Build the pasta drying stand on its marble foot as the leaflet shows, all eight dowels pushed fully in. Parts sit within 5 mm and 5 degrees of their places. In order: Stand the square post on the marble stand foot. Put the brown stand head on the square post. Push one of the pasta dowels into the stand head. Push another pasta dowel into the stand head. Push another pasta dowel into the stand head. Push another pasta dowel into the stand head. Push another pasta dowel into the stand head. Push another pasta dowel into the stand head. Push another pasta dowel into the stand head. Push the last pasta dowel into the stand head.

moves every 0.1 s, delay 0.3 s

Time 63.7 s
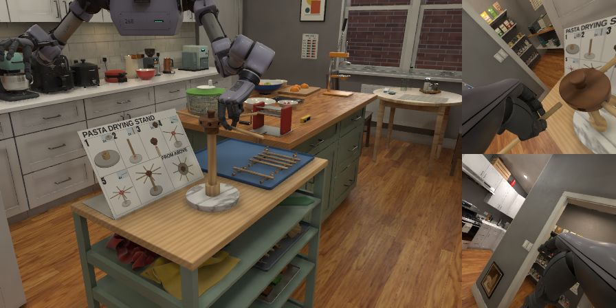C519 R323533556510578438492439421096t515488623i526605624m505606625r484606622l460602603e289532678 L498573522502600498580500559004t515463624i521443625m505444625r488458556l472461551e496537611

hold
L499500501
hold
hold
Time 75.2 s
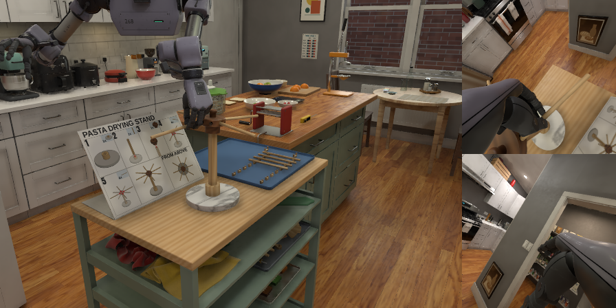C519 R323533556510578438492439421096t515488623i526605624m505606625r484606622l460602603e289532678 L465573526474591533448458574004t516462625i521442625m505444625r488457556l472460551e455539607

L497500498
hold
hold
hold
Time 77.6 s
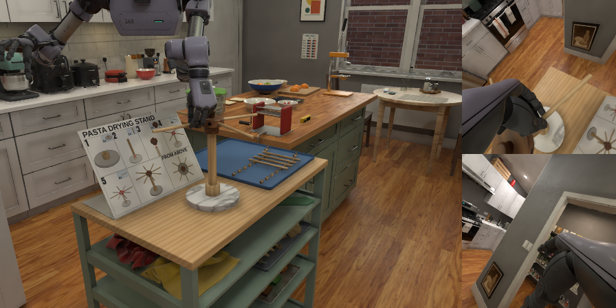C519 R323533556510578438492439421096t515488623i526605624m505606625r484606622l460602603e289532678 L468572528470591530453458578004t515462625i521442625m505444625r488457556l472460551e459543610

L501500500
L499500499
L498500499
L498500499
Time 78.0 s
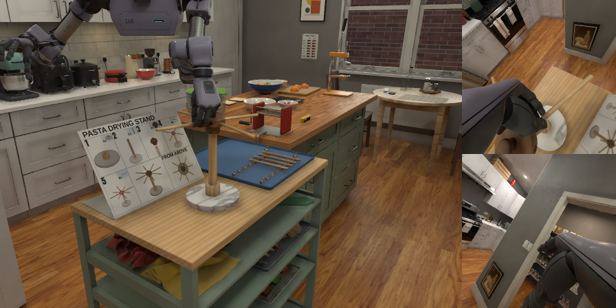C519 R323533556510578438492439421096t515488623i526605624m505606625r484606622l460602603e289532678 L470572530470591529453459578004t515462625i521442625m505444625r488457556l472460551e461544612

hold
hold
hold
L501500500t500490497i500504499m500505498
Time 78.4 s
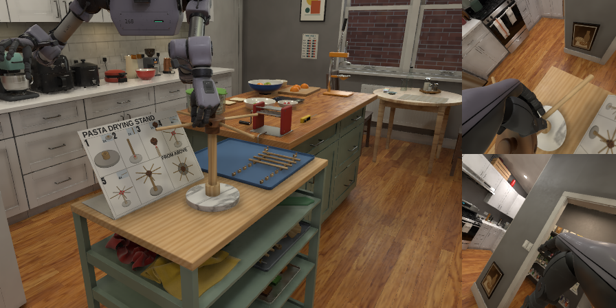C519 R323533556510578438492439421096t515488623i526605624m505606625r484606622l460602603e289532678 L470572530470591530453459578004t515462625i521442625m505444625r488457556l472460551e460544611

L501500501t501500500i500501500m500501500
L501500501t500501500i500499500m500499500
L501500501
Lt499500500i500499500m500499500
L500497500t500501500i500499500m500499500
L500487500t500505500i500495500m500495500
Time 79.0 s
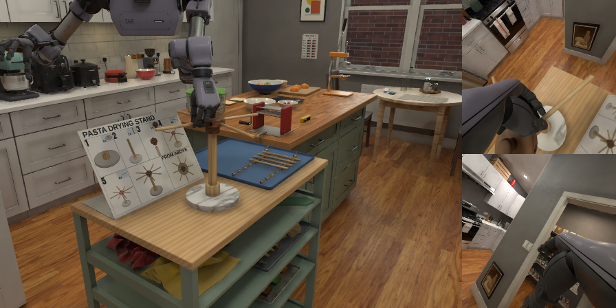C519 R323533556510578438492439421096t515488623i526605624m505606625r484606622l460602603e289532678 L470572530470591530453459578007t515464625i521441626m505443626r488457556l472460551e460544611

L501476501499499500500t500508499i501493500m500493500r500502505l500501504
L505466505495496499500t500506499m500495500r500501505l501503505
L511460512491491498500i500498500r500501505l501502506
L521465526486484496500i500501500r500501505l500501505
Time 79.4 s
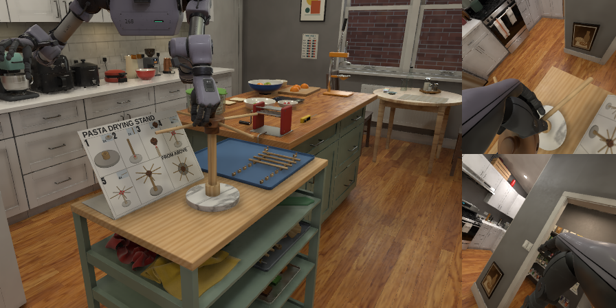C519 R323533556510578438492439421096t515488623i526605624m505606625r484606622l460602603e289532678 L470570530470591529453459578011t515465625i522439625m505441625r488457556l472460551e461544611

L530474540483478496500i500502500r500501505
L533491550486475497500l500500502
L532506550492476498500t500499500l500500501
L530517550497477498500
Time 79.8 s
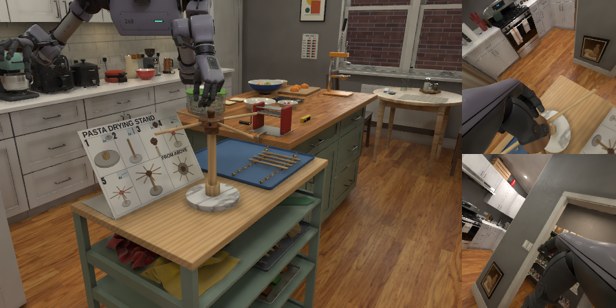C519 R323533556510578438492439421096t515488623i526605624m505606625r484606622l460602603e289532678 L475554535471595512441472576021t515471624i522434625m505436625r489459562l473462557e461546615

L528523549501479498500
L527527550502479499500
L526528548503480499500
L526530547504480499500
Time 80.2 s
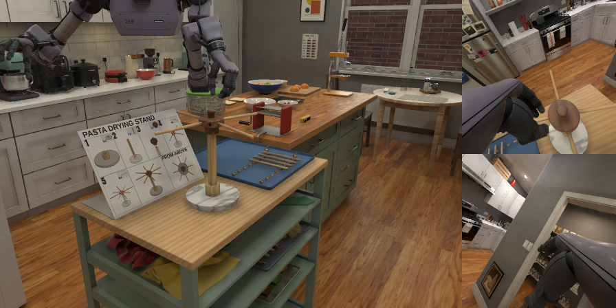C519 R323533556510578438492439421096t515488623i526605624m505606625r484606622l460602603e289532678 L489555555475596488417485554020t515471624i522436625m505436625r489460566l473462559e467557636

L525531545505481499500
L526532544506481498500
L527534543506481498500
L527535541506481498500
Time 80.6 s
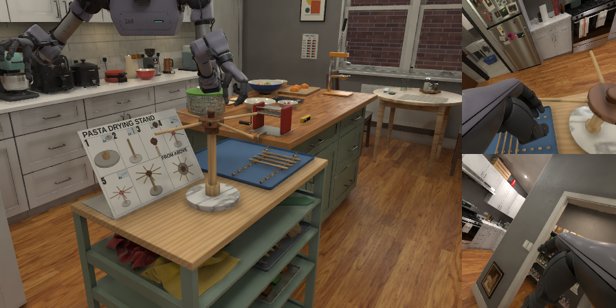C519 R323533556510578439492439421096t515488623i526605624m505606625r484606622l460602603e289532678 L500567576481597484404485525020t515470624i522436625m505436625r489460566l473462559e477561659

L527534539506481498500
L527535540507481497500
L528536540506481497500
L527535539505481497500
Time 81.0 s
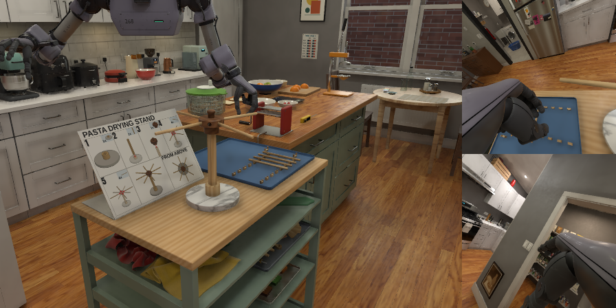C519 R323533556510578439492439421096t515488623i526605624m505606625r484606622l460602603e289532678 L512581595487598488401486497020t515470624i522436625m505436625r489460566l473462559e489557678

L528536540505481497500
L527534538505482498500
L527535539505481498500
L527535540504480498500
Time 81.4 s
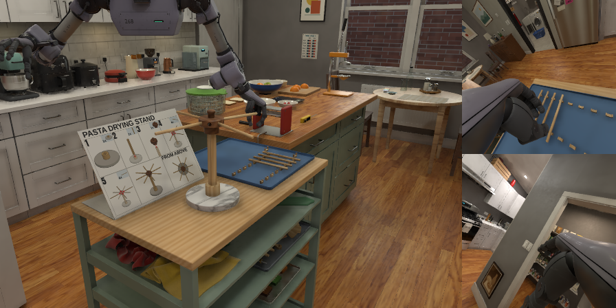C519 R323533556510578438492439421096t515488623i526605624m505606625r484606622l460602603e289532678 L524597613494600493406492467020t515470624i522436625m505436625r489460566l473462559e500550690

L526536540503480498500
L526537539502480498500
L524539535501481499500
L517538523500486500500
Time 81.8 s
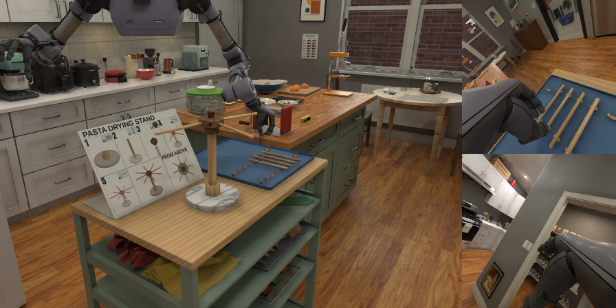C519 R323533556510578438492439421096t515488623i526605624m505606625r484606622l460602603e289532678 L536613630498600499419498442020t515470624i522436625m505436625r489460566l473462559e507544695

L509535512500492499500
L503529505
L500522501500500500500
L500513499
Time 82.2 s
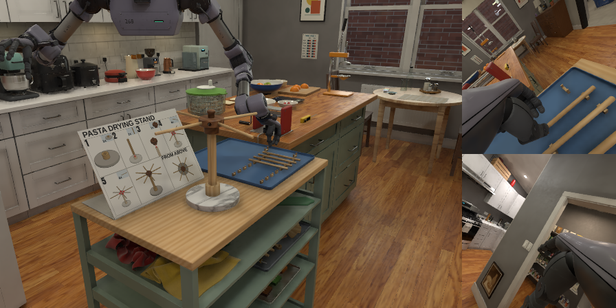C519 R323534556510578438492439421096t515488623i526605624m505606625r484606622l460602603e289532678 L546629644499600500437500422020t515470624i522436625m505436625r489460566l473462559e509543694

L499506499
hold
hold
hold
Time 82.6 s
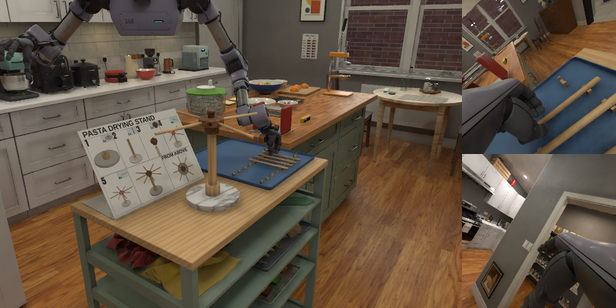C519 R323533556510578438492439421096t515488623i526605624m505606625r484606622l460602603e289532678 L547639646500600500439500421020t515470624i522436625m505436625r489460566l473462559e504548690

L500500500t500497500i500504500m500504500
L500500499t500495500i500505500m500505500
Li499505500m500505500
Lt500495500i499506500m500506500
Lt500496500i499506500m500506500
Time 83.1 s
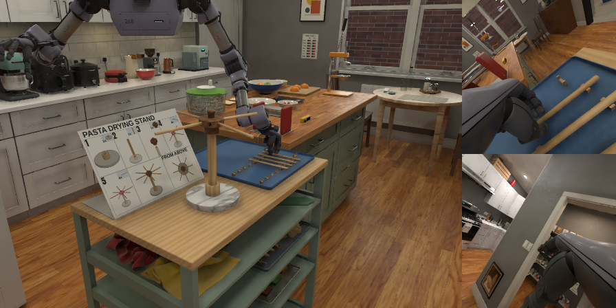C519 R323533556510578438492439421096t515488623i526605624m505606625r484606622l460602603e289532678 L546640646500600500439500421016t515469624i522437626m505438626r489460566l473462559e504549690

Lt500499500i499506500m500506500
Lt501496499i500503499m500502499
Lt502488496i500504498m500504497r500500498l500500498
Lt502481493i500507496m500506495r500500497
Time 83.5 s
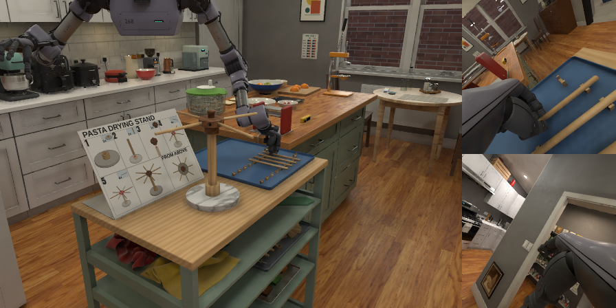C519 R323533556510578438492439421096t515488623i526605624m505606625r484606622l460602603e289532678 L547640645500600500439500421007t515465625i521443626m505444626r489460566l473462559e503549689

Lm500507496l500500497
Lt502482494i499510497m500508496r500500497
Lt502483494r500500497l500500498
Ll500500498
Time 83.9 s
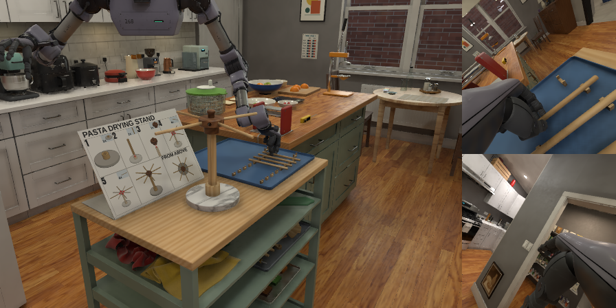C519 R323533556510578438492439421096t515488623i526605624m505606625r484606622l460602603e289532678 L546640645500600500439500421005t515464624i521443625m505444625r489460563l473462557e503549689

L500498500i499510496r500499497l500500498
L499487500
L499474499r500499497l500499498
L497463493500502499500
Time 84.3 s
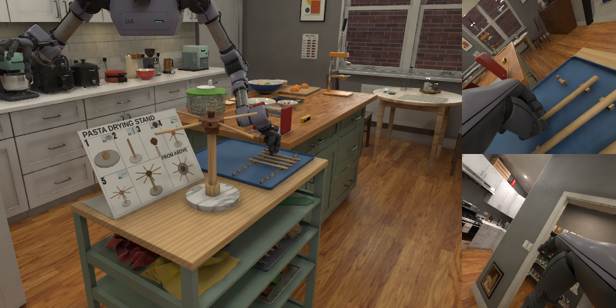C519 R323533556510578438492439421096t515488623i526605624m505606625r484606622l460602603e289532678 L546640645500600500439500421005t515463624i521444626m505444625r489460560l473462555e503549689

L494456485499506498500
L489454472498511496500r500499499l500499498
L487453462498515494500
L484453455496516493500
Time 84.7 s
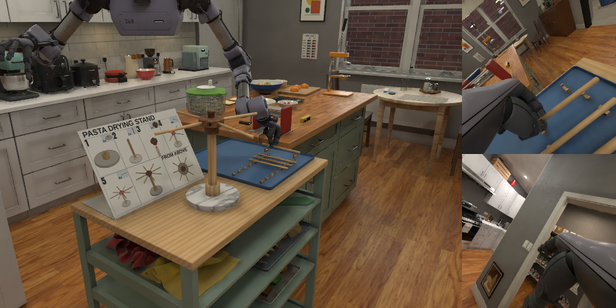C519 R323533556510578438492439421096t515488623i526605624m505606625r484606622l460602603e289532678 L545627643501600500437501422005t515463624i521444626m505444625r488458557l473461553e508544694

L484452453495517493500
L484454454494516494500
L483454454493515495500
L483454454493515496500
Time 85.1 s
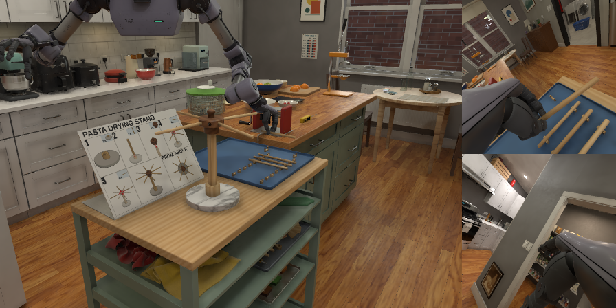C519 R323533556510578438492439421096t515488623i526605624m505606625r484606622l460602603e289532678 L540606627509599494422504437005t515463624i521444626m505444625r488457556l472461551e509544694

L483454454493515496500
L483454454493514496500
L483455452493514496500
L483459450494513497500
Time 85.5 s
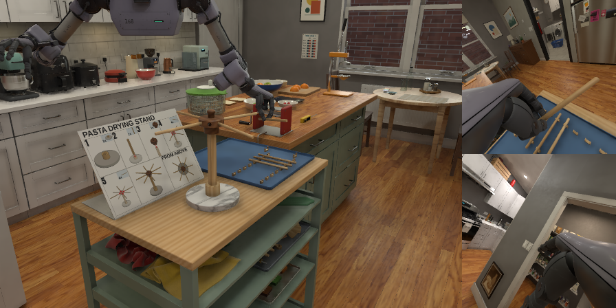C519 R323533556510578438492439421096t515488623i526605624m505606625r484606622l460602603e290532678 L533587607513597482410504456005t515463624i521444626m505444625r488457556l472461551e503550687

L481463448495512499500
L479469443497511502500
L478476439500510503500
L478484438503509504500
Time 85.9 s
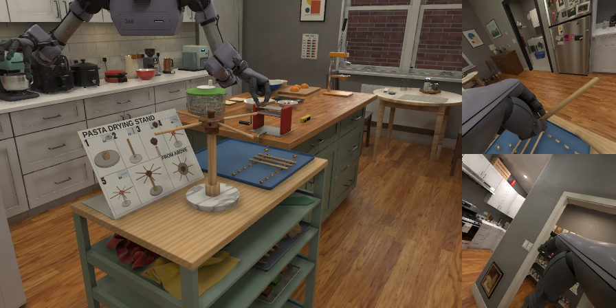C519 R323533556510578438492439421096t515488623i526605624m505606625r484606622l460602603e290532678 L526568586513595471404505474005t515463624i521444626m505444625r488457556l472461551e494557671

L477490438504508506500
L475495437506508507500
L473498436507509506500
L472501439507509506500
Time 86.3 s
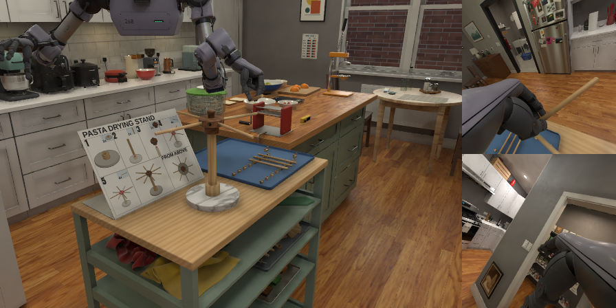C519 R323533556509578438492439421096t515488623i526605624m505606625r484606622l460602603e290533678 L516559560503596472401500488005t515463624i521444626m505444625r488457556l472461551e480558642

L470503441508509506500
L464506442508509506500
L460511449508509507500
L458521463508507507500
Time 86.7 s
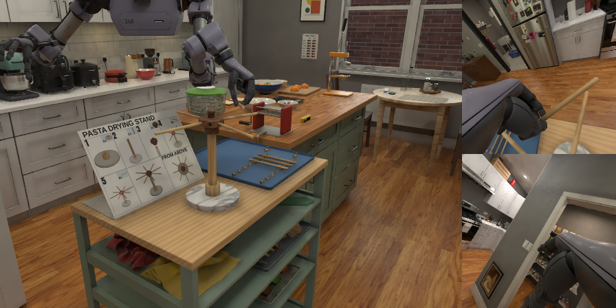C519 R323533556510578438492439421096t515488623i526605624m505606625r484606622l460602603e290533678 L504559533491598483400491501005t515463624i521444626m505444625r488457556l472461551e469547616

L459527476508505505500
L473528492505503503500
L487524502
L497516505500500501500
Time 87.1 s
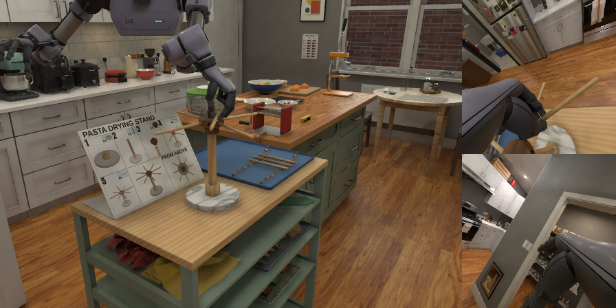C519 R323533556510578438492439421096t515488623i526605624m505606625r484606622l460602603e290532678 L486564514480598498403480511005t515463624i521444626m505444625r488457556l472461551e460531598

L499508502
L500503500
hold
hold
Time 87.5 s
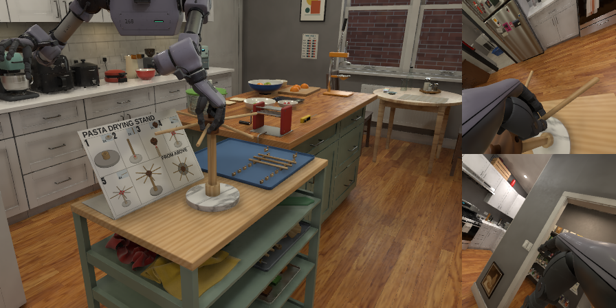C519 R323533556510578438492439421096t515488623i526605624m505606625r484606622l460602603e289532678 L480573514478597502403478512005t515463624i521444626m505444625r488457556l472461551e457529597

hold
L501499504499500500500
L501499507497500500500
L501500508
L500500507499499501500
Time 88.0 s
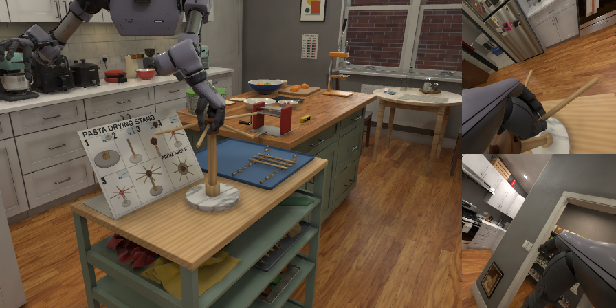C519 R323533556510578438492439421096t515488623i526605624m505606625r484606622l460602603e289532678 L480573514478597502403478512005t515463624i521444626m505444625r488457556l472461551e457529597

L501500506
L501500506500500500500
L501500506
L500500505
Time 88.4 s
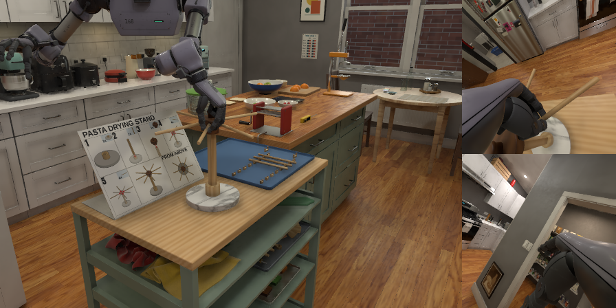C519 R323533556510578438492439421096t515488623i526605624m505606625r484606622l460602603e289532678 L480573517477597499403478512005t515463624i521444626m505444625r488457556l472461551e457534601

L500500503
hold
hold
hold
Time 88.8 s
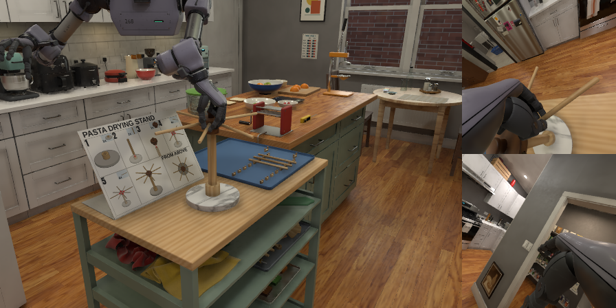C519 R323533556510578438492439421096t515488623i526605624m505606625r484606622l460602603e289532678 L481573519477597499403478512005t515463624i521444626m505444625r488457556l472461551e457536603

hold
L501500505
L501500509
L501500511
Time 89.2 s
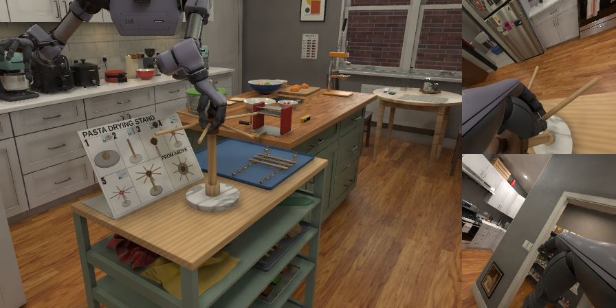C519 R323533556510578438492439421096t515488623i526605624m505606625r484606622l460602603e289532678 L481573519477597499403478512005t515463624i521444626m505444625r488457556l472461551e456536603

L501499510
L501500509i499510496m500507497l500499500
L501500508
L500500504501500500500
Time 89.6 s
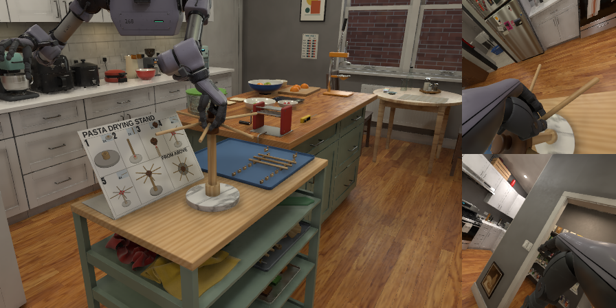C519 R323533556510578438492439421096t515488623i526605624m505606625r484606622l460602603e289532678 L481573522477597499403478512005t515463624i521444626m505444625r488457556l472461551e456538605

L500501500
L500500497
L500500497
hold
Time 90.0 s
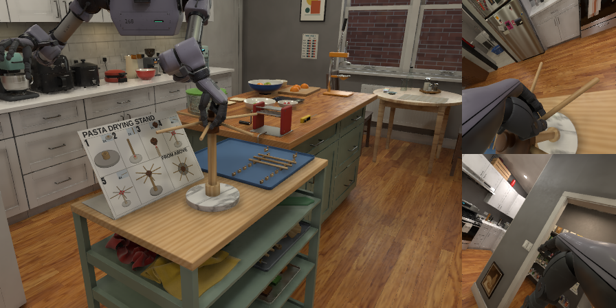C519 R323533556510578438492439421096t515488623i526605624m505606625r484606622l460602603e289532678 L481573526477597499403478512005t515463624i521444626m505444625r488457556l472460551e456541608

hold
hold
Lt501491497i500505498m500504498
L500500501t501500500i500501500m500501500
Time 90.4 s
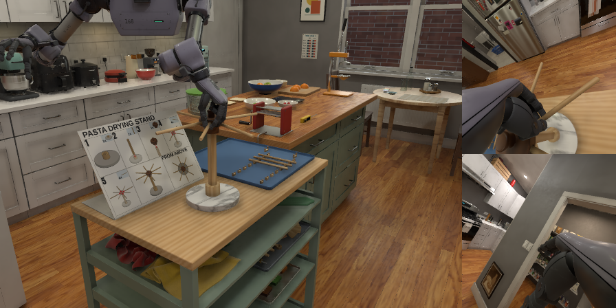C519 R323533556510578438492439421096t515488623i526605624m505606625r484606622l460602603e289532678 L481573525477597500403478512005t515463624i521444626m505444625r488457556l472460551e456540607

Lt500501500i500499500m500499500
L500500501
Lt500500499i500499500m500498500
L500497501t500501500i500499500
L500487500t500505500i501495500m500495500
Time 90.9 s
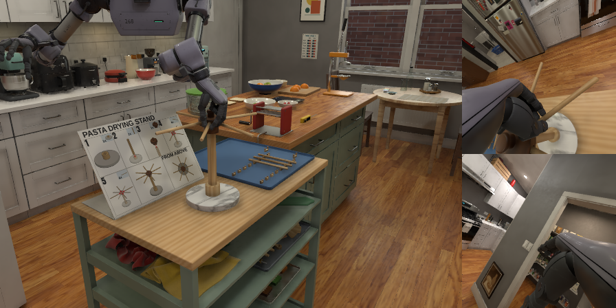C519 R323533556510578438492439421096t515488623i526605624m505606625r484606622l460602603e289532678 L481573525477597500403478512008t515466625i521442626m505443626r488457556l472460551e456540607

L501475501499501500500t500506500i501493499m500494499r500502504l500501504
L505465506497505500500t500504500i501495500m500495500r500503506l501503505
L509461514496512500500r500502507l501502506
L516467530493522498500r500500506l500501504
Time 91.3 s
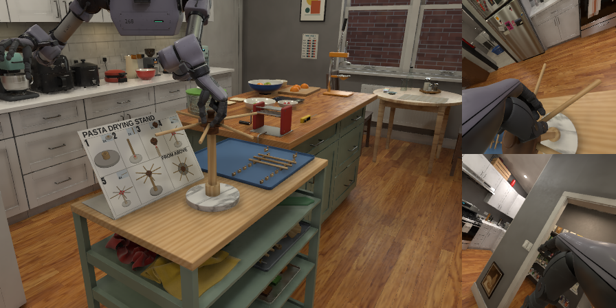C519 R323533556510578438492439421096t515488623i526605624m505606625r484606622l460602603e289532678 L481569525477597499403478512014t515468624i522439626m505440625r488457556l472460551e456540607

L520479545490530496500r500500504l500500503
L518496556491532495500l500500502
L514509558492533494500
L508521557494532493500l500500501
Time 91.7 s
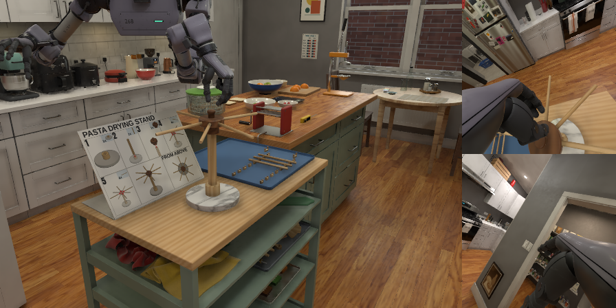C519 R323533556510578438492439421096t515488623i526605624m505606625r484606622l460602603e289532678 L486554534479598496409482537020t515471624i522436626m505436625r489460565l473462558e459544611

L502529555496532493500
L499534552498532493500
L500538549499531494500
L503543544501530494500
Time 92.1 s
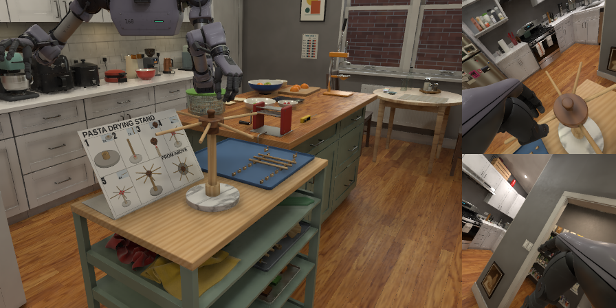C519 R323533556510578439492439421096t515488623i526605624m505606625r484606622l460602603e289532678 L492559558486599493436496577020t515471624i522436626m505436625r489460566l473462559e470559640

L506547539502529495500
L510549535502528496500
L514552536503527497500
L517551535502526499500
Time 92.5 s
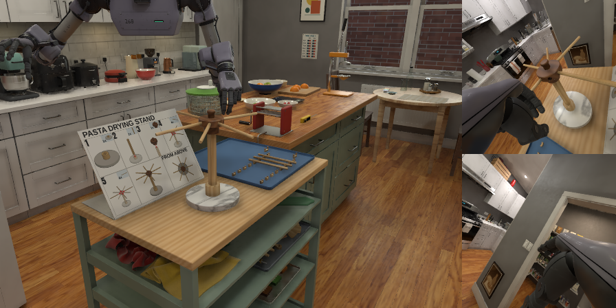C519 R323534556510578439492439421096t515488623i526605624m505606625r484606622l460602603e289532678 L492576579495600498477501597020t515471624i522436626m505436625r489460566l473462559e489558676

L519548534501524500500
L522545535500521500500
L521540533498518501500
L517530527498513501500
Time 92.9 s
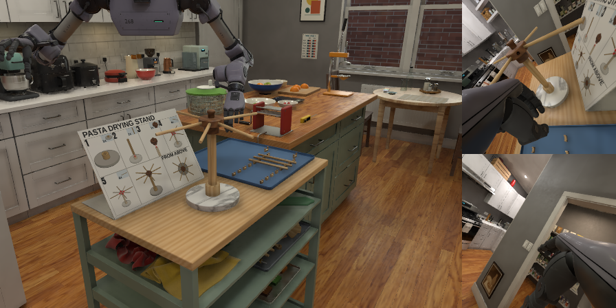C519 R323533556510578438492439421096t515488623i526605624m505606625r484606622l460602603e289532678 L498597594500600503518498598020t515471624i522436626m505436625r489460566l473462559e511542696

L513520519498508500500
L506510509
L502503503
hold
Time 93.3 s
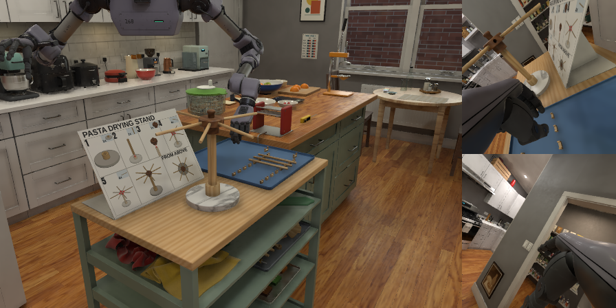C519 R323533556510578438492439421096t515488623i526605624m505606625r484606622l460602603e289532678 L506612606500600500541500591020t515471624i522436626m505436625r489460566l473462559e522529701

hold
hold
B495504497
B486511492
L502500502 B476520487
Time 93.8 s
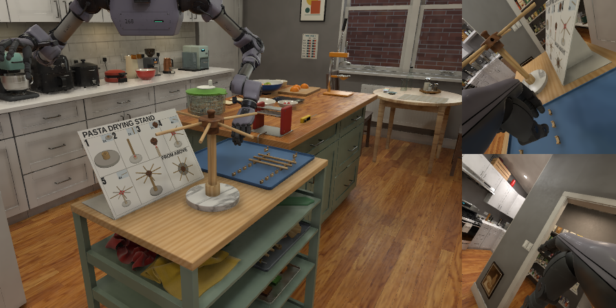C519 R323533556510578438492439421096t515488623i526605624m505606625r484606622l460602603e289532678 L507614608500600500542500591020t515471624i522436626m505436625r489460566l473462559e523528701

B468527483
B462533478
B457538475
B453541473
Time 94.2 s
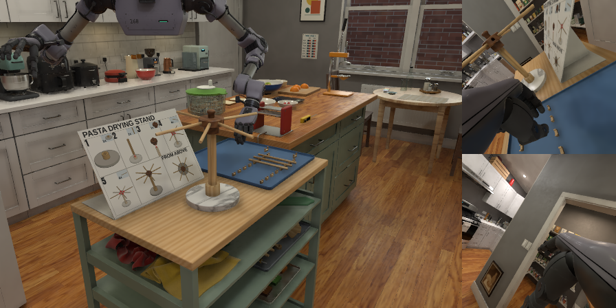C519 R326533565508578438490439421096t515488623i526605624m505606625r484606622l460602603e294532686 L510614612500600500545500589020t515471624i522436626m505436625r489460566l473462559e528528704

B452541473
B452541472
B455539474
B460535477
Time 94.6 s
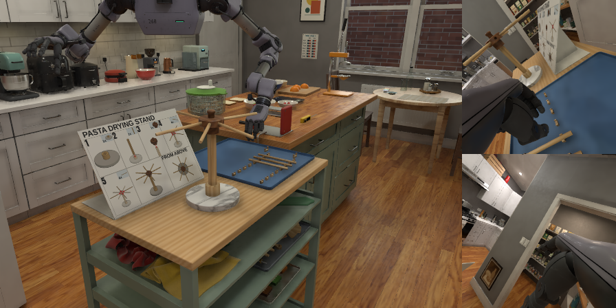C519 R335533591503578438484439423096t515488623i526605624m505606625r484606622l460602603e311532712 L522614624500600500552500586020t515471624i522436626m505436625r489460566l473462559e546528714

B465530480
B474522485
B483514490
B492507496
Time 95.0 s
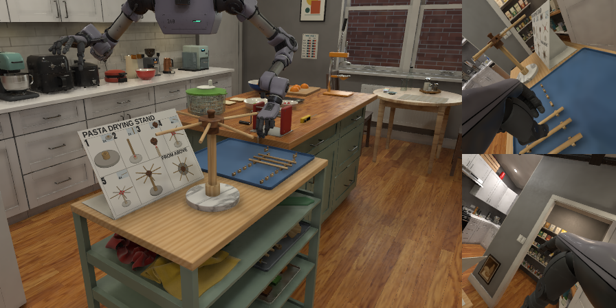C519 R345534616499578438478439424096t515488623i526605624m505606625r484606622l460602603e332532739 L535614635500600500558500582020t515471624i522436626m505436625r489460566l473462559e566528722

hold
hold
hold
hold
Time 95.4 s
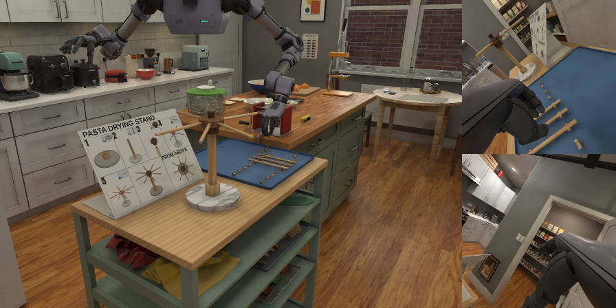C519 R349534624497578438476439425096t515488623i526605624m505606625r484606622l460602603e341532750 L540614638500600500560500580020t515471624i522436626m505436625r489460566l473462559e574528725

hold
L500513500
L501527500
L499536501
L500539501
